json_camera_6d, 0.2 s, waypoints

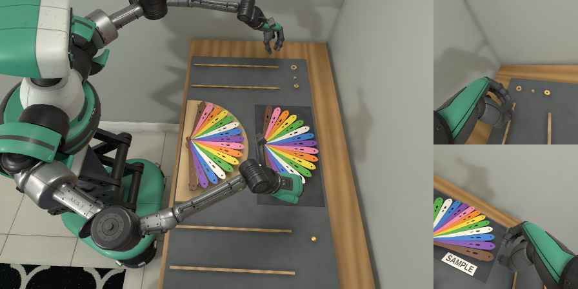R 193 126 906, 1 33 94, 100 3 -2, 21, tips 15 29 124, 24 65 125, 7 65 125, -10 40 66, -21 39 60. L 220 -371 1207, 16 67 73, -79 53 -31, 20, tips 15 -30 124, 24 -64 125, 6 -64 125, -10 -40 66, -21 -39 59. Base. Camera 1768, -1 -53 -85
{"right": {"position": [0.193, 0.126, 0.906], "rotation": [0.037, -0.944, 0.328, 0.999, 0.032, -0.022], "gripper": 0.021, "thumb": [0.015, 0.029, 0.124], "index": [0.024, 0.065, 0.125], "middle": [0.007, 0.065, 0.125], "ring": [-0.010, 0.040, 0.066], "little": [-0.021, 0.039, 0.060]}, "left": {"position": [0.220, -0.371, 1.207], "rotation": [0.592, 0.526, -0.611, -0.791, 0.525, -0.314], "gripper": 0.020, "thumb": [0.015, -0.030, 0.124], "index": [0.024, -0.064, 0.125], "middle": [0.006, -0.064, 0.125], "ring": [-0.010, -0.040, 0.066], "little": [-0.021, -0.039, 0.059]}, "base": [0.000, 0.000, 0.000]}

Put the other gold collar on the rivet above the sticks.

{"right": {"position": [0.196, 0.132, 0.907], "rotation": [0.039, -0.946, 0.322, 0.999, 0.035, -0.018], "gripper": 0.021, "thumb": [0.015, 0.029, 0.124], "index": [0.024, 0.065, 0.125], "middle": [0.007, 0.065, 0.125], "ring": [-0.010, 0.040, 0.065], "little": [-0.021, 0.039, 0.060]}, "left": {"position": [0.223, -0.365, 1.204], "rotation": [0.592, 0.532, -0.605, -0.792, 0.525, -0.312], "gripper": 0.020, "thumb": [0.015, -0.030, 0.124], "index": [0.024, -0.064, 0.125], "middle": [0.006, -0.065, 0.126], "ring": [-0.010, -0.040, 0.066], "little": [-0.021, -0.039, 0.059]}, "base": [0.020, -0.030, 0.000]}
